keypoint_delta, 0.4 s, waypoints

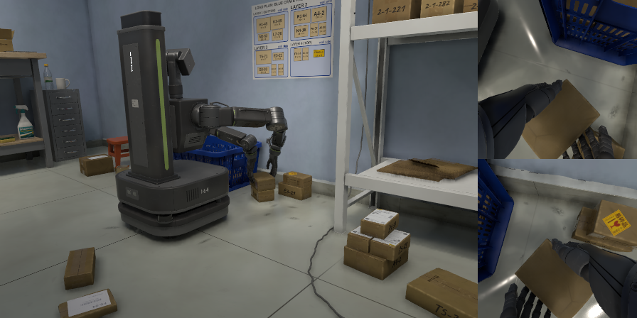R 120 514 1932, -78 61 -10, 55 76 34, 19, tips 53 77 71, 26 105 94, 5 113 100, -17 107 95, -38 89 83. L 101 516 1928, 71 61 35, 65 -76 3, 20, tips 52 -78 71, 27 -107 94, 5 -114 99, -17 -107 95, -38 -91 81. Base. Camera 673, -1 22 97, 100 3 0

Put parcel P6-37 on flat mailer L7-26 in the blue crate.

R496476499496493497499501500t504497501i500499501m500499500r501497501l500499500 L502474501505491500501499501t505504501i499503502m500502501r500503501l501504502 B500500500
